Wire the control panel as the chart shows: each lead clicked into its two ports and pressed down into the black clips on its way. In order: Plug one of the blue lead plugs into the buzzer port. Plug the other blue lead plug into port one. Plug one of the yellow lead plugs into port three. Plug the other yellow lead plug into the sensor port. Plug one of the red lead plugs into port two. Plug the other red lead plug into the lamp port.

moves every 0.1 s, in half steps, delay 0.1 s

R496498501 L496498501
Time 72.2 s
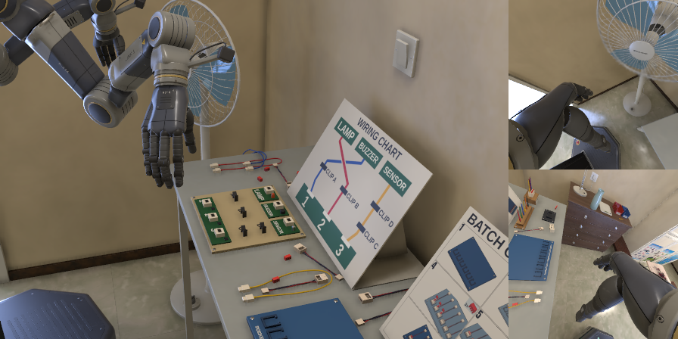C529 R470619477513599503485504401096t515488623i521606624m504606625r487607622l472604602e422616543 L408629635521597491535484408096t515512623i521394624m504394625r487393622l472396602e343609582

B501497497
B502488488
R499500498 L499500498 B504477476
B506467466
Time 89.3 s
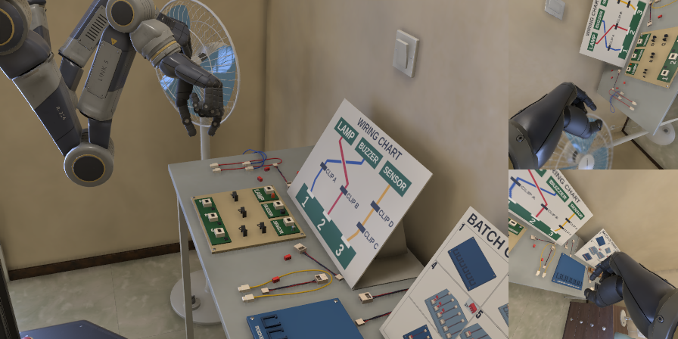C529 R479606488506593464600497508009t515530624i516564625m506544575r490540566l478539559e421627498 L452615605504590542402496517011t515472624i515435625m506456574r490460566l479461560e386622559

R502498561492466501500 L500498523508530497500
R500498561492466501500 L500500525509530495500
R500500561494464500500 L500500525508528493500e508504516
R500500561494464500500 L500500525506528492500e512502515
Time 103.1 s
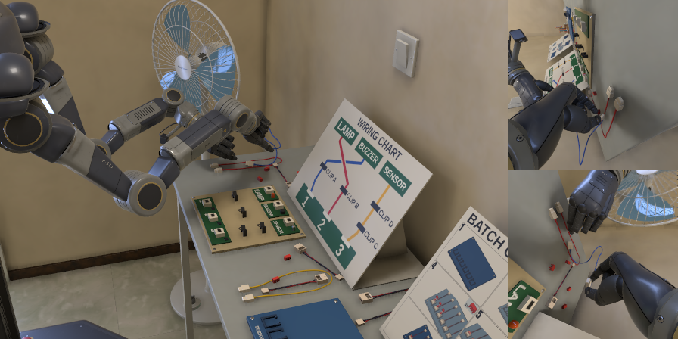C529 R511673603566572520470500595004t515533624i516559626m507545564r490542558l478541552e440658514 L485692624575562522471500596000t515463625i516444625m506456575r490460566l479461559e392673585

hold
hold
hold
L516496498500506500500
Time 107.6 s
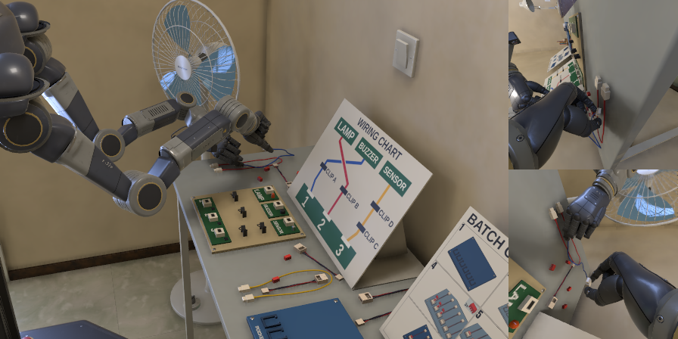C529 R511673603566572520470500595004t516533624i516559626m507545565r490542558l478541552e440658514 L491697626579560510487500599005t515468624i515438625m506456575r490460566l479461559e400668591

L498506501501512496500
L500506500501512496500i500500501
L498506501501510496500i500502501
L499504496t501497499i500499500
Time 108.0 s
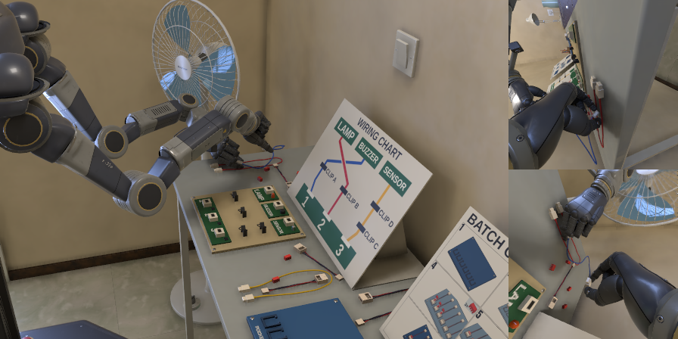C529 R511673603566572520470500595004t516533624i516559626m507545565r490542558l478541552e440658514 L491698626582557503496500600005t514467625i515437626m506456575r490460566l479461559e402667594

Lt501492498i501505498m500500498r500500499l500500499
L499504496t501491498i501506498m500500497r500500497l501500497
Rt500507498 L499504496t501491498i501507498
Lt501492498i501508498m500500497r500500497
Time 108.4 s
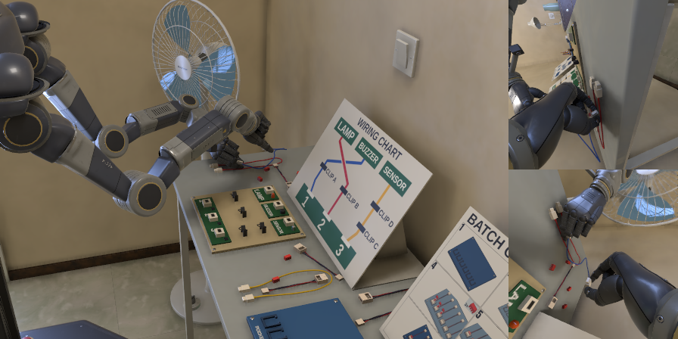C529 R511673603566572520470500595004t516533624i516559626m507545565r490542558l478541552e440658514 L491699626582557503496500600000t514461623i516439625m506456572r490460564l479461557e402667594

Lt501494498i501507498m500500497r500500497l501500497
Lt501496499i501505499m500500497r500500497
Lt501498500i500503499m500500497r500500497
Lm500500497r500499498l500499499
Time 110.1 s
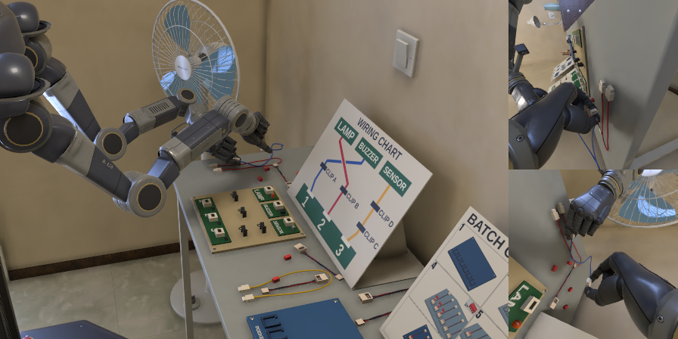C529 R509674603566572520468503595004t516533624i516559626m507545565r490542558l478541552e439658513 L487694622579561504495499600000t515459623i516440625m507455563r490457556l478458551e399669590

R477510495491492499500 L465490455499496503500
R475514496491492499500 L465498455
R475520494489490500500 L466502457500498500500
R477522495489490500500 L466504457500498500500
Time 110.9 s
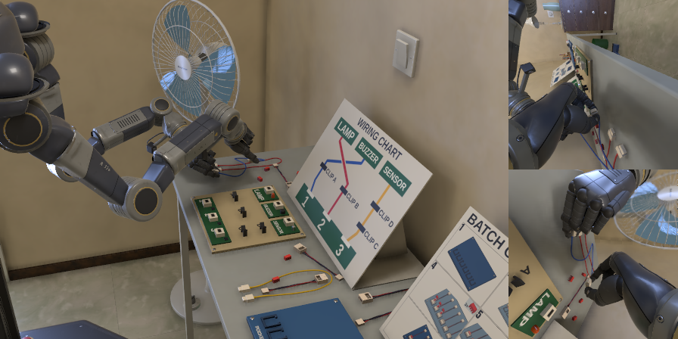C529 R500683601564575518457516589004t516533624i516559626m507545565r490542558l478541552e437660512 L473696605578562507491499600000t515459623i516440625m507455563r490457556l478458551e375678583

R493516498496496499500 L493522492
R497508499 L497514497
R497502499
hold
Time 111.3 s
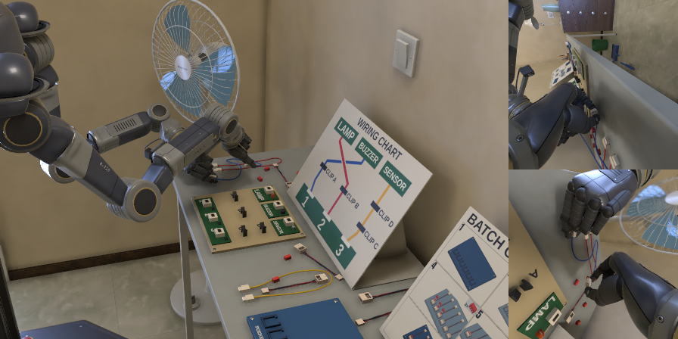C529 R499685601564575517455518588004t516533624i516559626m507545565r490542558l478541552e437661512 L473699604578562507492500600000t515460623i516441625m507455563r490457556l478458551e373678584

hold
L499500496t501492497i501509497
L497496492500498500500t500497499i500503499
Lt500501500i500499500
L499496498500500500500t500502500i500498500
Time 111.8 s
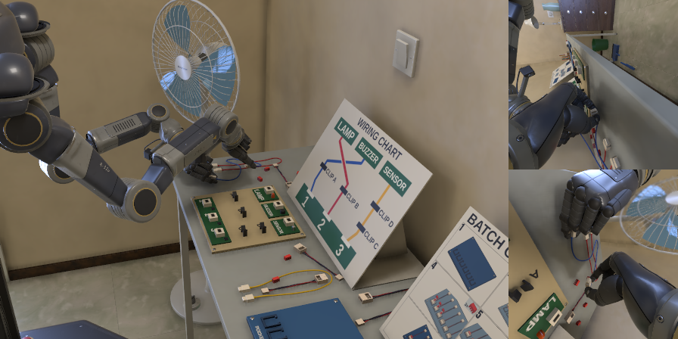C529 R499685601564575517455518588004t516533624i516559626m507545565r490542558l478541552e437661512 L472698603578562507491500600000t514460623i515439625m507455563r490457556l478458551e372678584

L499496498t500503500i500497500
L498496501t500504500i500496500
L498494507
L498494513t501506501i500499500m500500502r500502503l500500502
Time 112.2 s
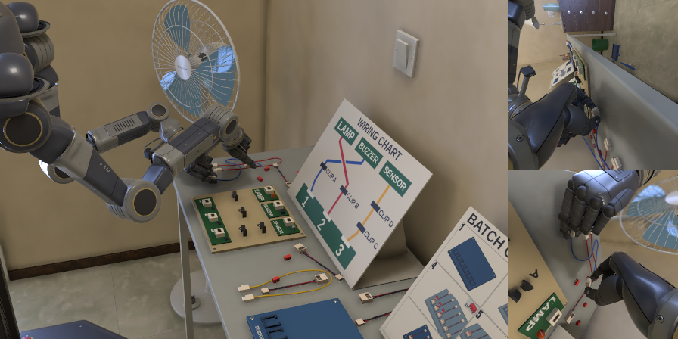C529 R499685601564575517455518588004t516533624i516559626m507545565r490542558l478541552e437661512 L472698604578562507491500600004t514464623i516435625m507455563r490457556l478458551e373678584

L497494516t501506501m500502507r500502506l501502505e520496495
L496492514m500502507l500501504
L497486503m500502504r500501504l500501502
L497480497m500501503r500500504l500500502
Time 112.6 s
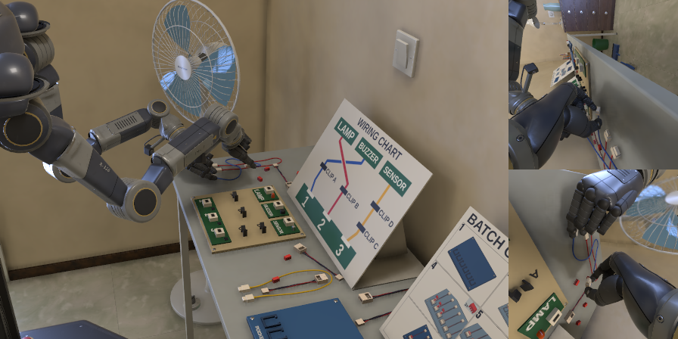C529 R499685601564575517455518588004t516533624i516559626m507545565r490542558l478541552e437661512 L472696607578562507491500600008t515470624i516435625m507457569r490459562l478460556e376677583

L496480489t500501500m500500502r500500502
L495484487r500500502
L495492491m499500502r500500502l500500502
Lm499500502
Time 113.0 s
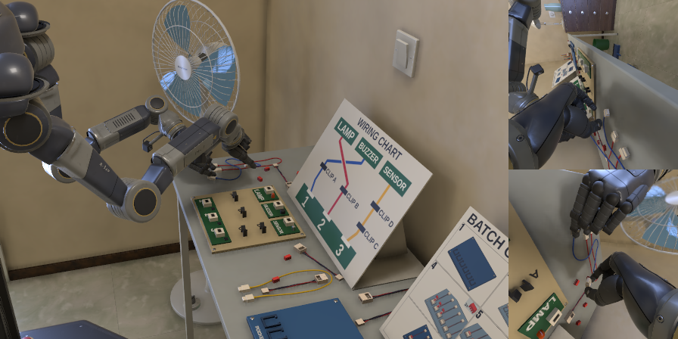C529 R499685601564575517455518588004t516533624i516559626m507545565r490542558l478541552e437661512 L471693605578562507491500600009t515471624i516435625m507458571r490460565l478460557e375678583

hold
Lm500499502l500501501
Ll501501501
hold
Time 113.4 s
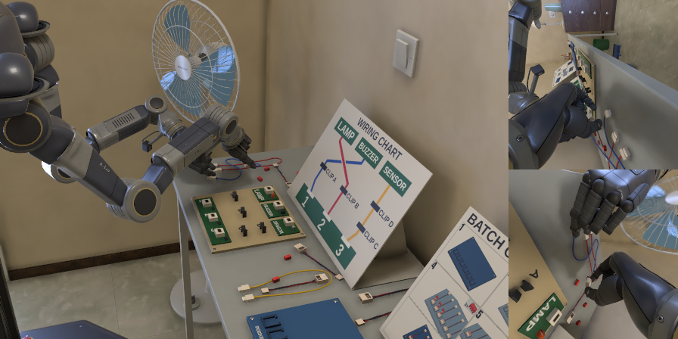C529 R499685601564575517455518588004t516533624i516559626m507545565r490542558l478541552e437661512 L471693605578562507491500600009t515471624i516435625m506457573r490460566l478461559e374678583

Rt499507498i501492497 Lm500499501
L499500498500502500500
L501502502500514500500
L500504506499526498500
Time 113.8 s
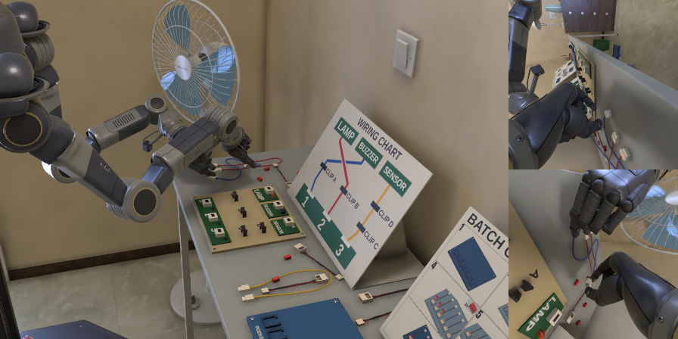C529 R499685601564575517455518588004t514533624i516558626m507545565r490542558l478541552e437661512 L471693605578562504495500600010t515471624i516435625m506457574r490460566l479461560e377677583

L501504508501532497500
L502506506501532497500
L501512504499526496500
L499518503498518494500
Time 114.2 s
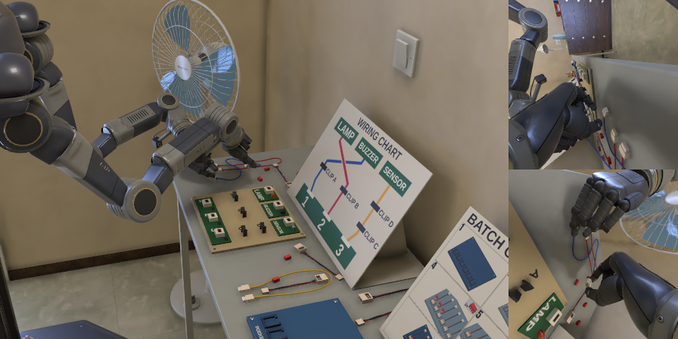C529 R499685601564575517455518588004t514533624i516558626m507545565r490542558l478541552e437661512 L472695606579560486518500598010t515471624i516435625m506456574r490460566l479461560e388674586

Rt502507499i501492498 L498520501500508494500
L497520499
L497512499
L500504500500500500500
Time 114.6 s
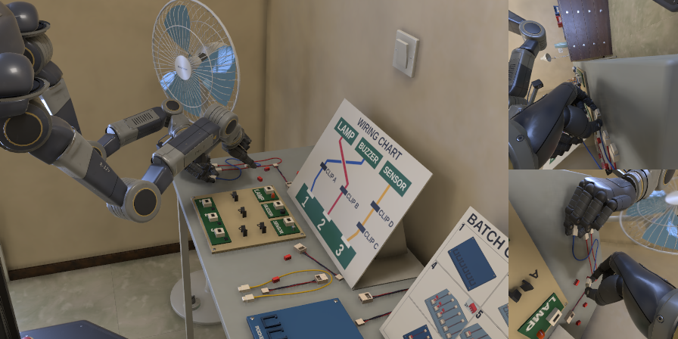C529 R499685601564575517455518588004t515533625i516558626m507545565r490542558l478541552e437661512 L472699606580557482522500598010t515471624i515435625m506456574r490460566l479461560e388674587

L500502500t500501500
hold
Lt500497500i500503500
Lt500496500i500504500
hold
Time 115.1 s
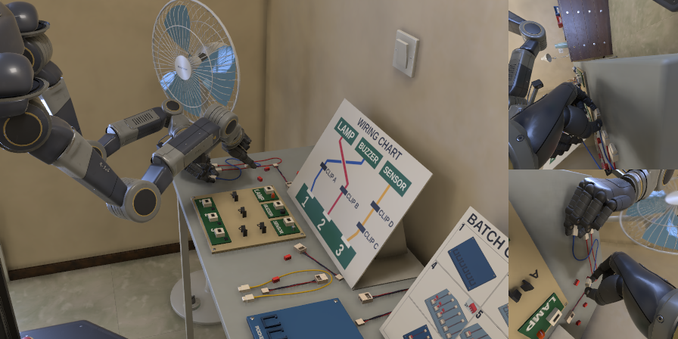C529 R499685601564575517455518588004t515533625i516558626m507545565r490542558l478541552e437661512 L472699606580557482522500598009t514470624i515435625m506456574r490460566l479461560e388674587

Lt501496500i501506500
Lt501496500i501506500
Li501507499
Lt500501500i500504499
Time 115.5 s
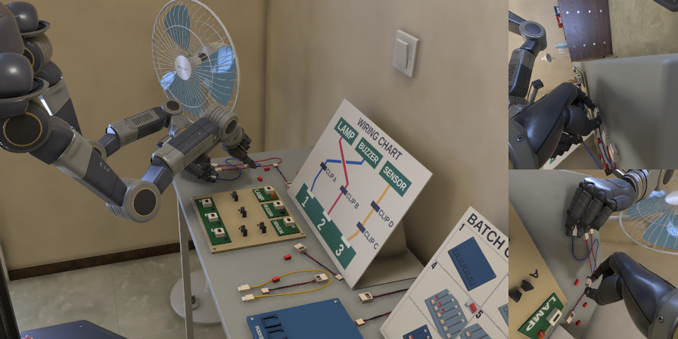C529 R499685601564575517455518588004t515533625i516558626m507545565r490542558l478541552e437661512 L472699606580557482522500598003t515466624i515438626m506456574r490460566l479461560e388674587

Lt500496499i501508498m500500499r500500499l500500499
Lt501492497i502512496m500500497r500500497l500500497
Lt501488496i502514495
Lm500500497r500500497
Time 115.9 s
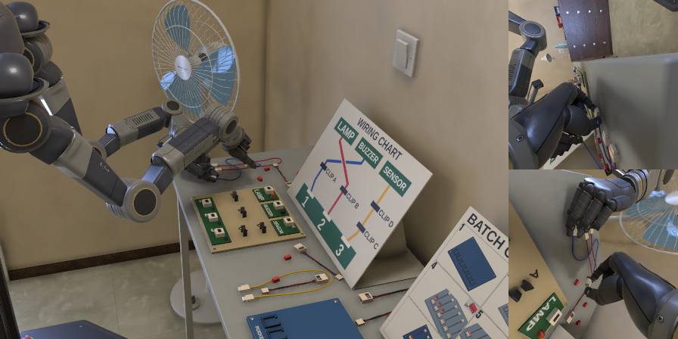C529 R499685601564575517455518588004t515533625i516558626m507545565r490542558l478541552e437661512 L472699606580557482522500598002t515465624i515440626m506456572r490460564l479461557e388674587

Li502513496m500500497r500500497l501499498
Lm500500497l501499498
Lm500500497r500500497l501499498
Lm500500497r500500497l500500498
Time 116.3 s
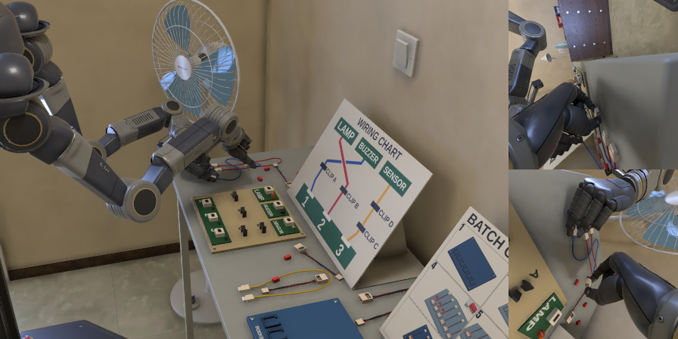C529 R499685601564575517455518588004t515533625i516558626m507545565r490542558l478541552e437661512 L472699606580557482522500598002t515465624i515440626m506456569r490460561l479460555e388674587

L497500499t501488496i502514495m500500497l500500498
R495490498504502501500 L497486499501492502500t502487496i503516495m500500497r500499497l500500498
R488482496507502502500 L496470499501486502500m500500497l500499498
R473478490510506503500 L488452508501478502500t501491497i502511496m500500497
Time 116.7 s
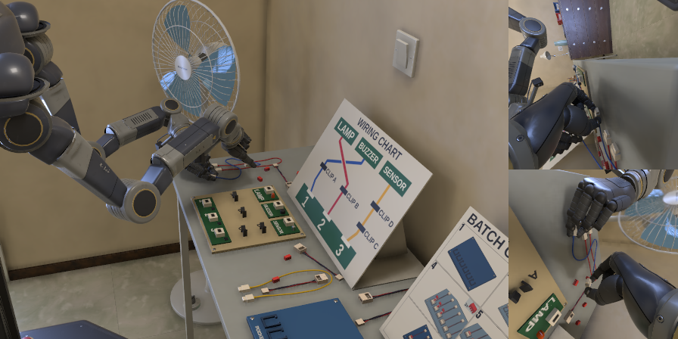C529 R498683601563575519456515588004t515533625i516558626m507545565r490542558l478541552e436662511 L472696606580558486517500599002t515465624i516441626m506456565r491459558l479459552e386675586

R461480486512510504500 L479444520501472504500t501494499i501507498m500499498r499499499e483504487
R452486485515512505500 L475440530501468504500i500507498r499498500
R446492485513514508500 L473444537499468504500t501493498m500500501r499499500
R437498484511512507500 L473452537499470504500l500500501
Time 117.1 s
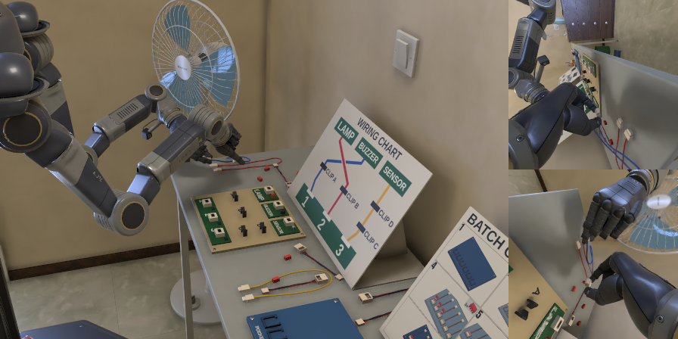C529 R488680598562576521464504593004t515533625i516558626m507545565r490542558l478541552e428668507 L467684613579561505494500600003t515466624i515440626m507455563r490458557l479459552e382676584

R433502483508510506500t500509497 L475460532499474503500
R428506481504508505500 L479470524499480503500
R425510480t501510497i502490497m500500499 L484478521499484503500
R425516480499504503500t501511497i502488496m500500498r500501499l500500499 L487486517501486502500
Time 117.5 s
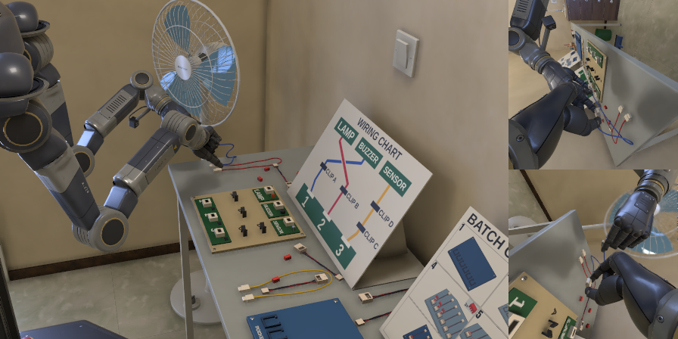C529 R473682594560577520469500595003t515533624i516559626m507545565r490542558l478541552e417674501 L462677620576563517478500597003t515466624i515440626m507456564r490458557l478459552e380676584

R426520482499504504500t501507498i501492497 L488488515501488502500
R428522481499502503500m499500500 L489490510501490502500
R431526480i501493498m500500501l501500500 L490494508501494502500
R438528481r500499501l501500501 L493496505
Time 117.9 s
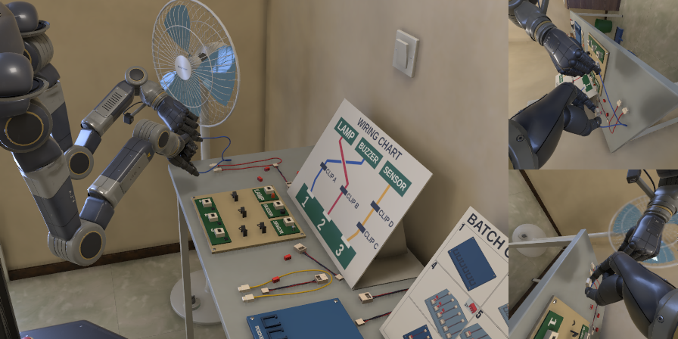C529 R457687590559578519471500596004t515533624i516558626m506545564r490543557l478541552e405678494 L460675623573564523471500596003t515466624i515440626m507456564r490458557l478459552e380677584

R445528483 L494496502
R455524486
R463520490 L497500499
R478512493
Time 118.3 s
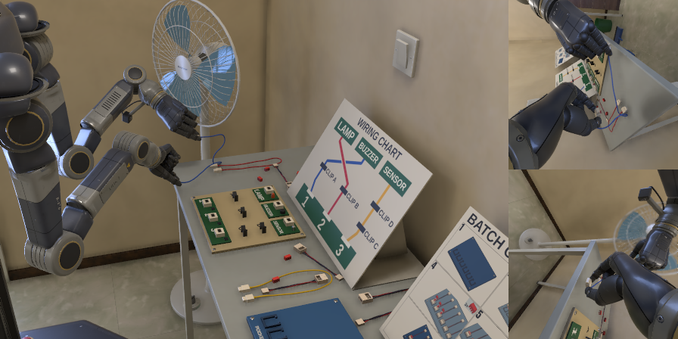C529 R447692587559578518471500596004t515533624i516559626m507545565r490542558l478541552e397679489 L459675623573564523470500596003t515466624i515440626m507456564r490458557l478459552e380677585

R492502496
hold
hold
R497506499495500515500t501505499i501494498m500500501r500500501
R496514499491500529500t501504499m500499502l500499501
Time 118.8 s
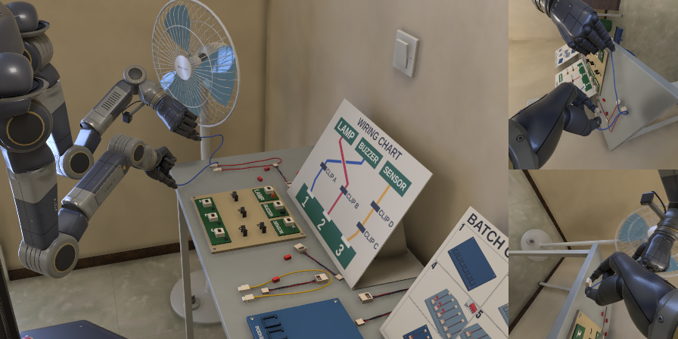C529 R446693587558579518470500596004t515533624i516559626m507545565r490542558l478541552e397679489 L459675623573564523470500596003t515466624i515440626m507456564r490458557l478459552e380677585

R497518499490500533500m500499503r500499502l500499502
R499520498490500533500
R504522499490500533500i501495499
R504524501489500534500t501504499i501496499m499500501r500500501l501500501
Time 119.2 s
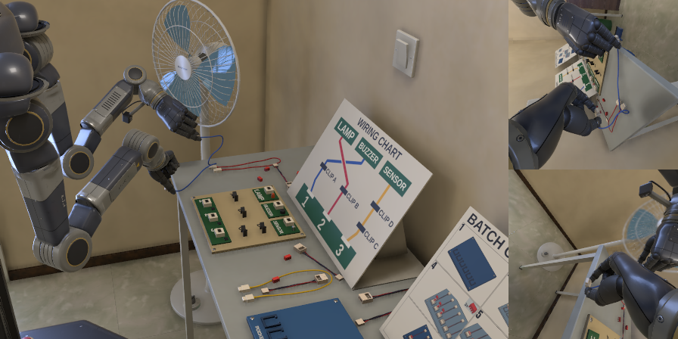C529 R445698586537592512471500596004t515532624i516558626m507544567r490541560l478540554e405678494 L459675623573564523470500596003t515466624i515440626m507456564r490458557l478459552e380677585

R506524500489500534500i500496499m499500502r500500501
R506524500490500531500t500503499r500500502l501499502
R504524501493500528500i500497499m500500502
R504522501493502524500r500500502
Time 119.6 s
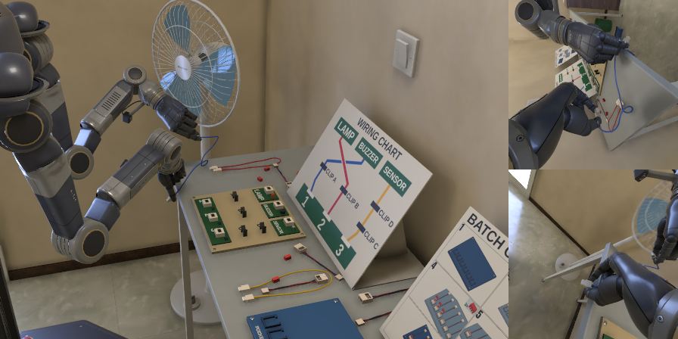C529 R446704586513599504470500595004t515532624i516559626m506543569r490541561l479540556e412676499 L459675623573564523470500596003t515466624i515440626m507456564r490458557l478459552e380677585

R502512499496502514500m500500502l500500501
Rt500503500
R499500498l500500501
Rr500499501
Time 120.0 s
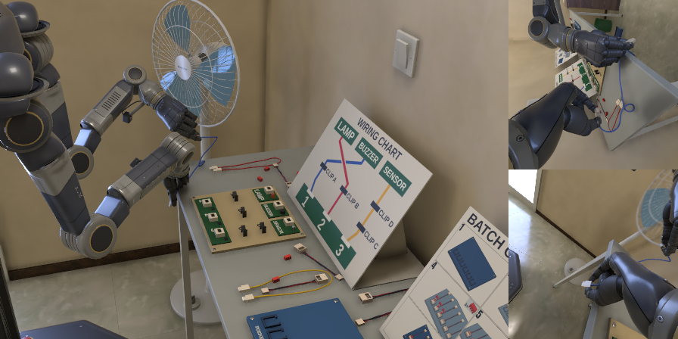C529 R446706587505600501471500596004t515532625i516559626m506543571r490541563l479539557e414675500 L459675623573564523470500596003t515466624i515440626m507456564r490458557l478459552e380677585

hold
hold
Rm500500501
hold
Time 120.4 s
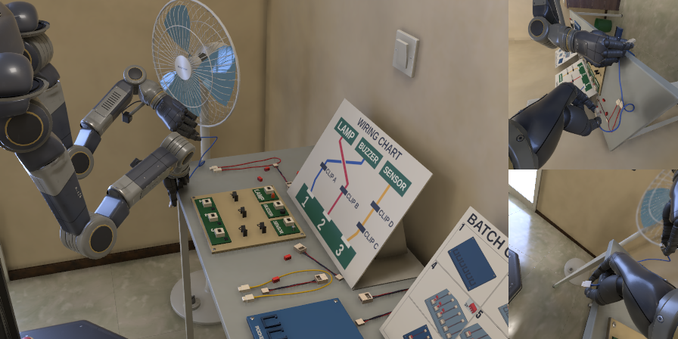C529 R446706587505600502471500596004t515532625i516559626m506543572r490540564l479539557e414675500 L459675623573564523470500596003t515466624i515440626m507456564r490458557l478459552e380677585

R500502500
hold
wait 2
Rt500507498i501493498m500500499
R497496499t500508498i501492498m500500497r500501498l500501498
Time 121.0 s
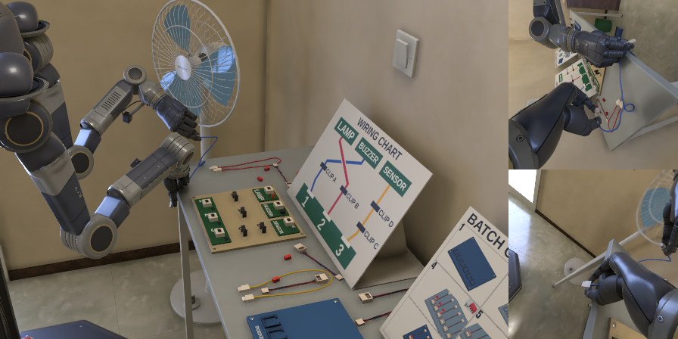C529 R446706587505600502471500596004t515532625i516559626m506543572r490540564l479539557e414675500 L459675623573564523470500596003t515466624i515440626m507456564r490458557l478459552e380677585

R492478496503498490500t501508498r500500497 L498496501
R490458495505498479500i501492498m500500497l501500498 L497492499498500501500
R490442497509500471500t501508498m500500497r500500497l500501498 L499484496
R492430496510500467500t501510497i502490497m500500497l500501498 L501476496
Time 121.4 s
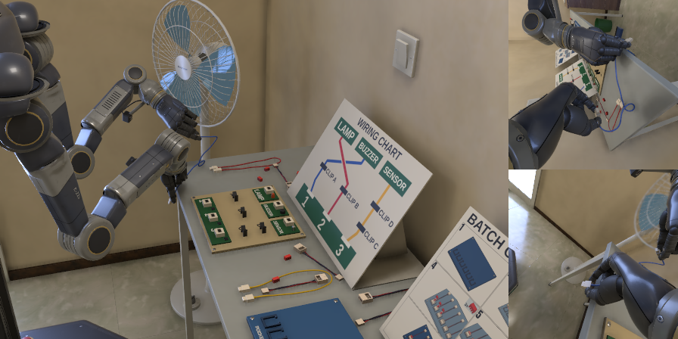C529 R445700586515599504471500596004t515532625i516558626m506544569r490540561l479540555e411676498 L459674623573565522471500596003t515466624i515440626m507456564r490458557l478459552e381676585

R502422493510498467500t501511497i502489496m500500497r500501497l500501498 L501466491
R512420487510498469500t501513496i502487495m500500497l500501498 L500456487
R531418479508500474500t501511497i501489496m500500497r500501498l500501498 L502454487
R545416471507500476500t501508498i501492498m500501498 L501458485499500503500e537488497
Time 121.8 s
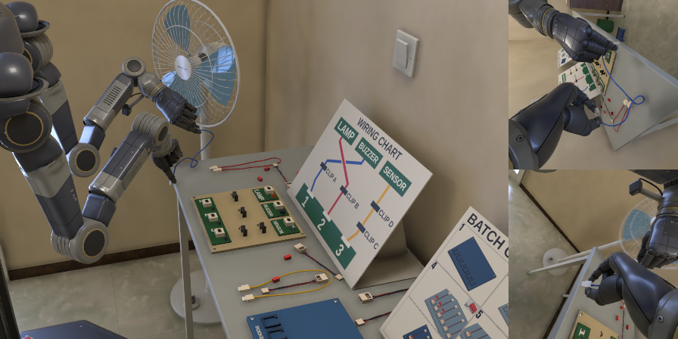C529 R448683585538592512470500595003t515533625i516557626m506544565r490541558l478541553e411676498 L460666622573564522470500596003t515466624i515440626m507456564r490458557l478459552e386675585

R553416469505500479500r499501499 L500456483
R552416467506500481500m500500501r499501500l501499500 L500454483
R552416467506500481500 L502454482501500502500
R554418466505500479500e540482518 L505458479499500503500
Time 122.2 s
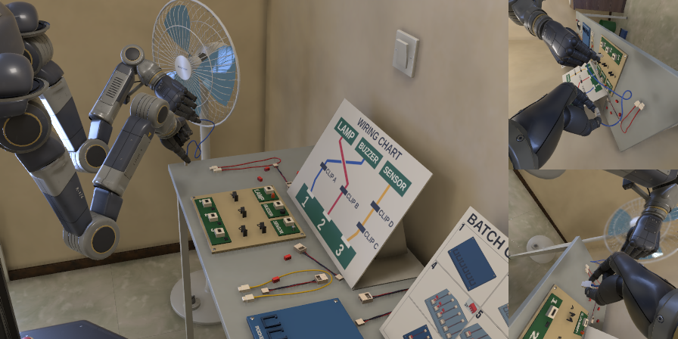C529 R460664578552584516470500595004t515533625i516558626m506544564r490542557l478541552e419674500 L460657618572566522470500596003t515466624i515440626m507456564r490458557l478459552e394671585

R560424466505500479500 L508464474e518490509
R568430465506500481500 L513470470501500502500e511494507
R577440465504500488500 L516476462501500502500
R584450462502502493500 L524482453
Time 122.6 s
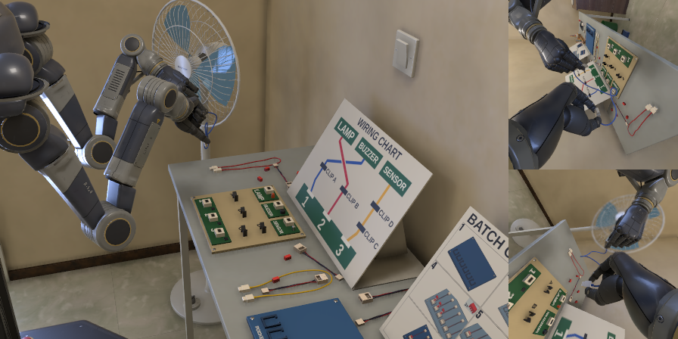C529 R475648571563575520470500595004t515533625i516558626m506544565r490542557l479541552e429669502 L463650613571567522470500595003t515466624i515440626m507456564r490458557l478459552e398670586

R590460462502502495500 L531494449498500501500
R593468463502500495500 L533506444
R592472466502500495500i502490497l500500501 L535522437
R586476472501500496500 L539536431500502500500i501508497r500500501
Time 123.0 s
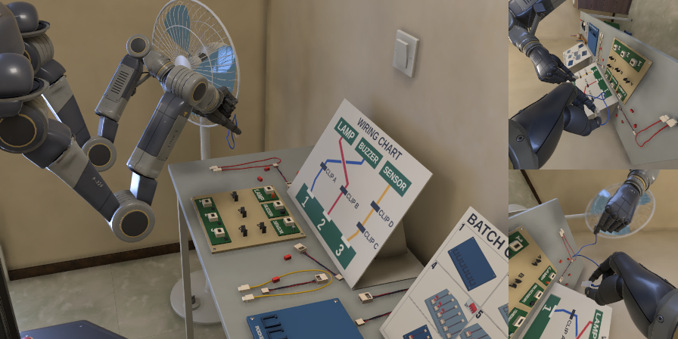C529 R495640563566572521470500595004t515533625i516558626m506544565r490542557l479541552e440662501 L470650601570568522470500595003t515466624i515440626m507456564r490458557l478459552e395671581

R566482483501500496500t501510497i502489496m500501499l500501500 L537554430499502503500
R545490495t501509498i501491497r500500499 L534568433499500503500t501491498i501509497r500499500
R525496504t501508498i501492497l500500499 L529576437499500503500t502489497i502510497m500500499r500499499l500500499e449516488
R512498511 L526580442t502488496i502512496r500499498e452514491
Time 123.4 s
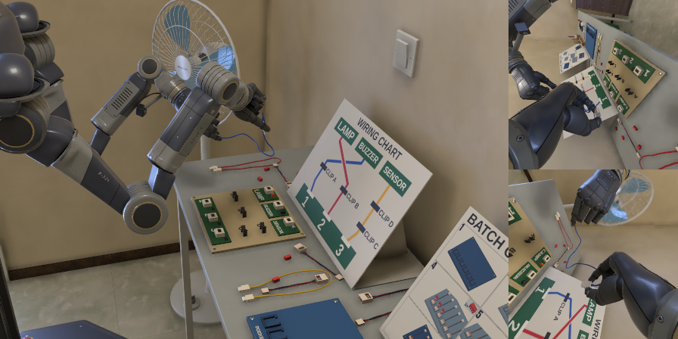C529 R509637560567571521470500595004t515532625i516557626m506545564r490542557l478542552e445657501 L478663586569570521471500596003t515466624i516441626m507456565r490457558l478459553e385674578

R506502511m500499501r500500501l501499500 L523578450500500500500t502487496i502513496
R503504509r500500501 L517574458499500503500t501486495i502515495m500499499
R501506510 L512566473498500505500
R501510510 L509560484498502505500
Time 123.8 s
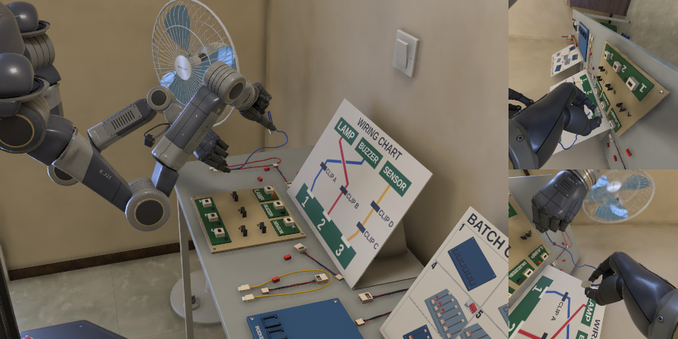C529 R511638562568571521470500595004t515532625i516558626m506544565r490542558l479541552e445657502 L483679576567572520471500596002t515465624i516441626m507455563r490457556l478459551e378676579

R498512507 L506552494498502505500t501488497i502513496l500499499
R496510506 L501542497499502504500t501493498i501508497
L500522500t501494499i501507498l501500500
R498500501 L498506501t501493498m500501501r500501501l501501501
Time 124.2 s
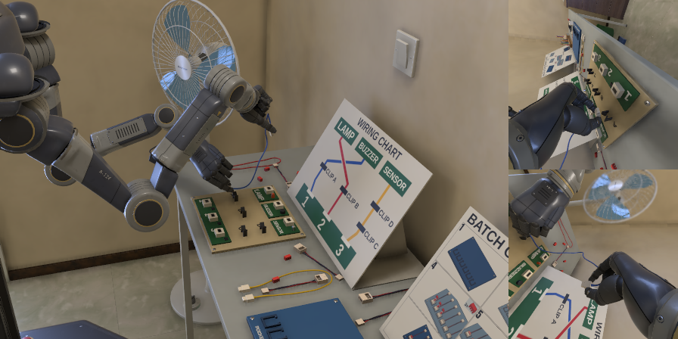C529 R511640564567571521470500595004t515532625i516558626m506544565r490542558l479541552e444658502 L485690574564574519472500596003t515466624i516441626m507455563r490457556l478458551e377677579

Lm500501502
Ll501500501
hold
hold
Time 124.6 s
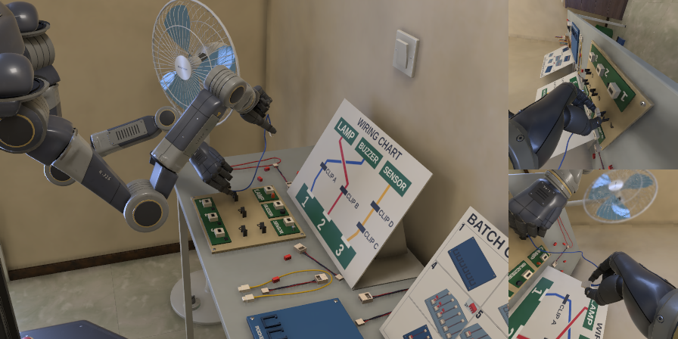C529 R511640564568571521470500595004t515532625i516558626m506544565r490542558l479541552e444658502 L485690574564574519472500596003t515466624i515440626m507456565r490458557l479459552e377677579

hold
hold
R496498501
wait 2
R497498499
hold
L497500499498500501500
L498506501499500503500
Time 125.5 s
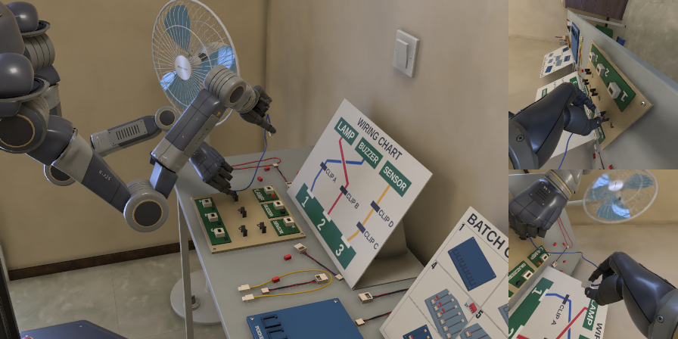C529 R511640564568571521470500595004t515532625i516558626m506544565r490542558l479541552e444658502 L485690574564574518472500596003t515466624i515440626m507456565r490458557l479459552e377677579

L498514501499500504500
R498498501t502509498l500500501 L500518500
L500516500
L497516499
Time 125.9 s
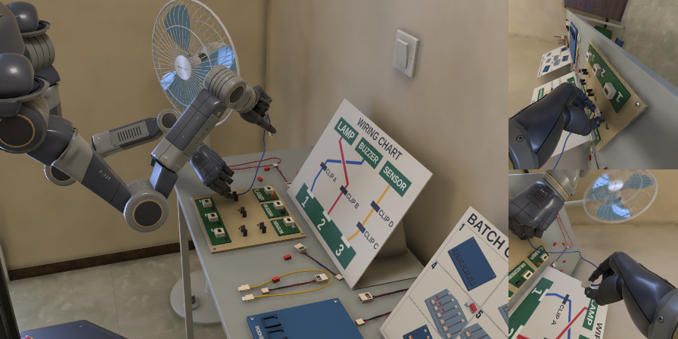C529 R511640564568571521470500595004t515532625i516558626m506544565r490542558l478541553e444658502 L485694574563576518472500596003t515466624i515440626m507456565r490458557l479459552e377677580

L496514499
L495508504
L494500508
L494498506
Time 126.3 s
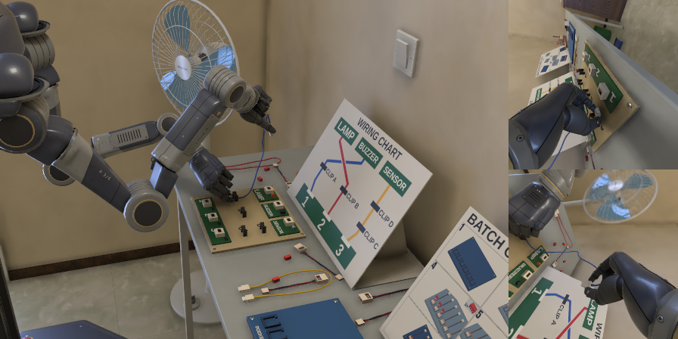C529 R511640564568571521470500595004t515532625i516558626m506544565r490542558l478541553e444658502 L484696575563576518472500596003t515466624i515440626m507456565r490458557l479459552e376677580

hold
hold
hold
R497512499 L494490500496498514500
R500528500500502500500 L485480501492498526500
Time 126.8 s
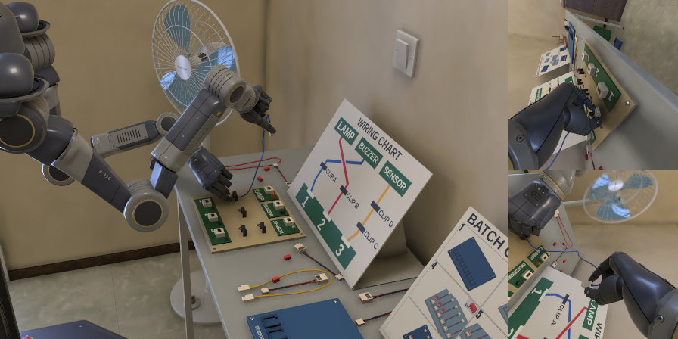C529 R511640564568571521470500595004t515532625i516558626m506544565r490542558l478541553e444658502 L484696575562577518472500596003t515466624i515440626m507456565r490458557l479459552e377677580

R502544499499502503500 L470474500494498519500t501492498
R502554499498500507500 L454474501
R501560497498500507500 L442478497501500497500t501493498
R504562499498500507500 L436486493502500493500
